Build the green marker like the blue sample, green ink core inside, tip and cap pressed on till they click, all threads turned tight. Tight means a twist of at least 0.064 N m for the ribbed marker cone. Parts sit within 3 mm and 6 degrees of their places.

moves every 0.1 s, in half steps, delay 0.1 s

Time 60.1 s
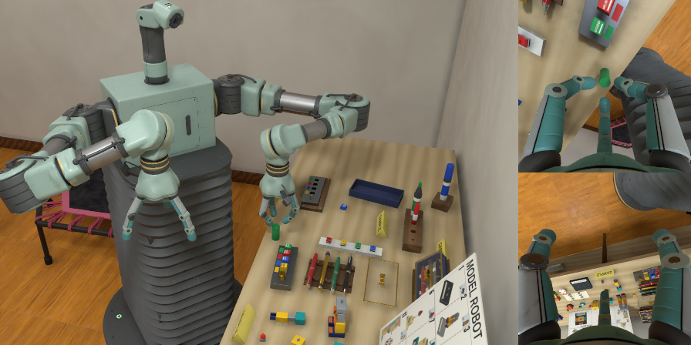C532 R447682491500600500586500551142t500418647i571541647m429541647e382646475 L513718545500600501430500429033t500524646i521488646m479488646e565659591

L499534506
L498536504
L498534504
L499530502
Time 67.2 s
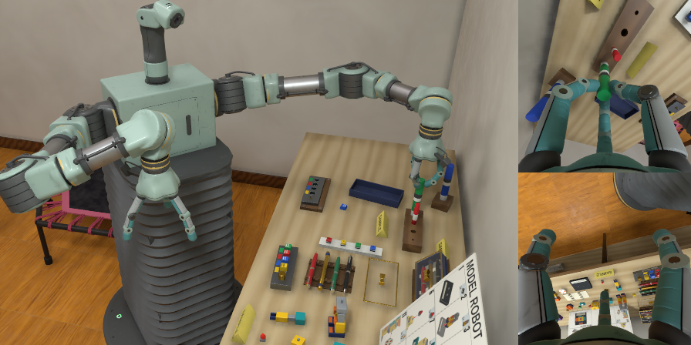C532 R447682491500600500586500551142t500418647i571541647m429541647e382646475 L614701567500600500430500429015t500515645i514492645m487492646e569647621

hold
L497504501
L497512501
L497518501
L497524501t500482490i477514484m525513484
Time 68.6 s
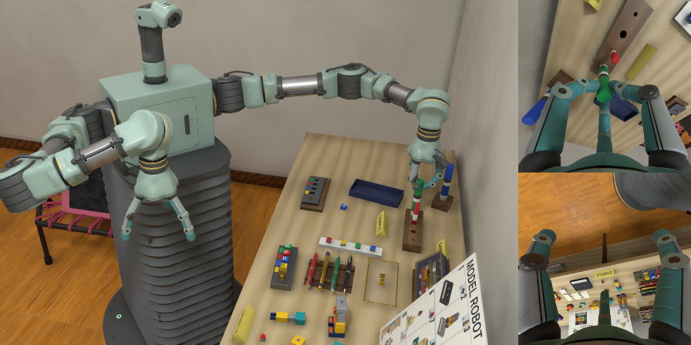C532 R446682491500600500586500551142t500418647i571541647m429541647e382646475 L614703566501600499430500429015t500515645i514492644m487492645e569648621

L500496504t500503500i502499500m498499500
L498494504t500504500i502499500m498499500
L496486505t500509500i507496500m493496500
L495470502t500514501i512493501m487493501
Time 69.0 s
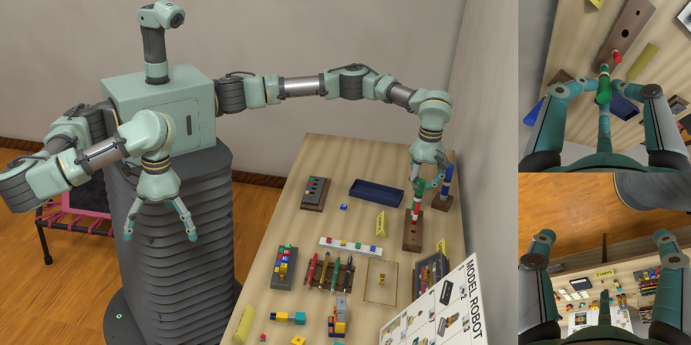C532 R447682491500600500586500551142t500418647i571541647m429541647e382646475 L614703566500600500430500429022t500519645i517490645m484490645e569648621

L495450502i510494501
L493424501t500507501i506496501m493496501
L485404504
L467398512i501499501
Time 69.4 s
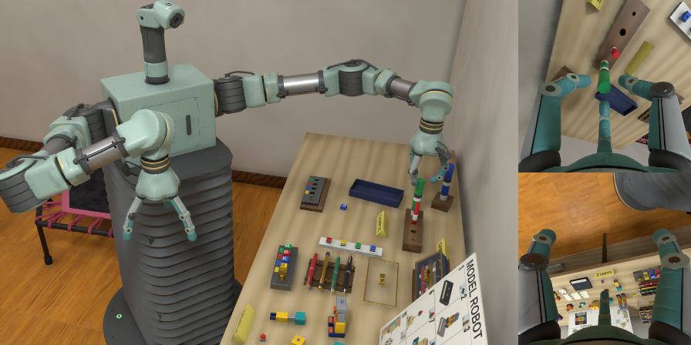C532 R447682491500600500586500551142t500418647i571541647m429541647e382646475 L614695567500600500430500429048t500532646i527484646m472484646e568645621

L450404520t500501500
L447422523
L453442519
L468464513
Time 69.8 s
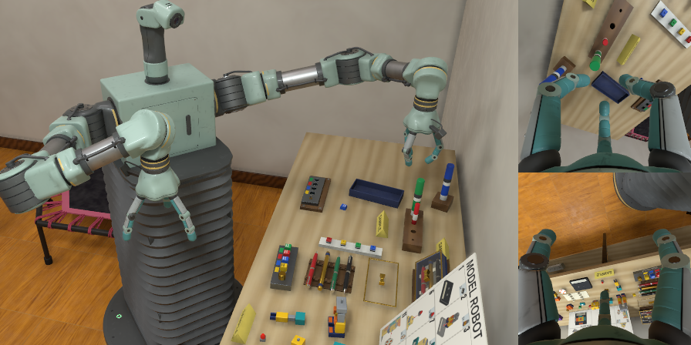C532 R447682491500600500586500551142t500418647i571541647m429541647e382646475 L607680570500600499430500429049t500533646i528483647m472484646e567637626

hold
hold
hold
hold
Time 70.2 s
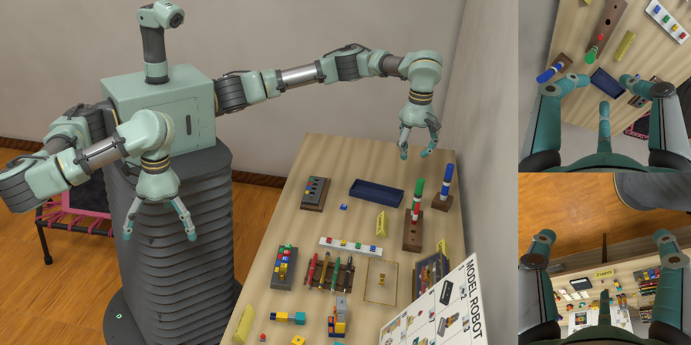C532 R447682491500600500586500551142t500418647i571541647m429541647e382646475 L605678570500600500430500429049t500533646i528483647m472484646e566636628

hold
hold
hold
hold
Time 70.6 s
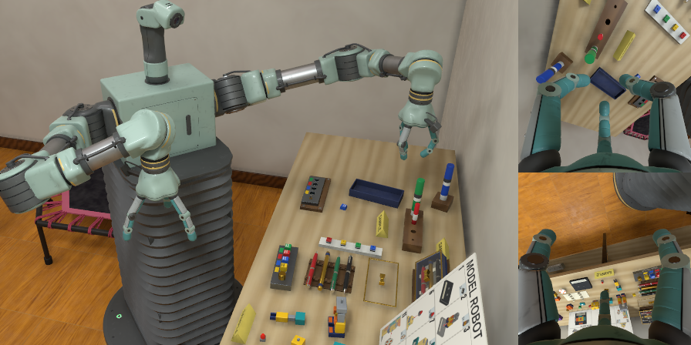C532 R447682491500600500586500551142t500418647i571541647m429541647e382646475 L605678570500600500430500429049t500533646i528483647m472484646e566636628

hold
hold
hold
hold
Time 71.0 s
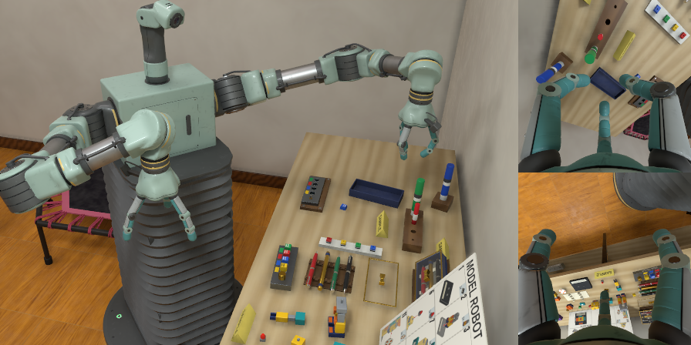C532 R447682491500600500586500551142t500418647i571541647m429541647e382646475 L605678570500600500430500429049t500533646i528483647m472484646e566636628

done
